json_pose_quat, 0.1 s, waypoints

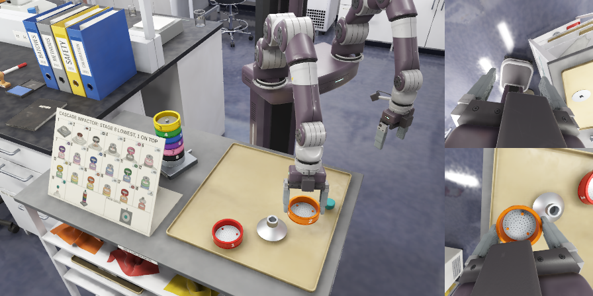R 532 -400 95, 20 -14 -97, -57 -82 0, 90. L 450 35 107, 0 0 -100, 0 -100 0, 94. Base. Camera 1050 -918 877, -70 36 -62, 49 87 -4
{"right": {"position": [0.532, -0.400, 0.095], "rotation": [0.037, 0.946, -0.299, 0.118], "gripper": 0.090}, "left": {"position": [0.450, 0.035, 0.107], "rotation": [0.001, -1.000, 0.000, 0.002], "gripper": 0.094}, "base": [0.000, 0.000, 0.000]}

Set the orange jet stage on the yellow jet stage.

{"right": {"position": [0.445, -0.437, 0.130], "rotation": [0.039, 0.931, -0.344, 0.112], "gripper": 0.081}, "left": {"rotation": [0.000, -1.000, 0.000, 0.001]}, "base": [0.000, 0.000, 0.001]}
